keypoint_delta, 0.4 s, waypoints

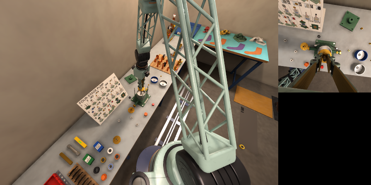R 21 747 601, 0 100 0, 55 0 84, 18. Base. Head -2 55. Camera 1762, 0 82 58, 100 0 0

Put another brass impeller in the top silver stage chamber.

R500581501510499514490499483 B500500500
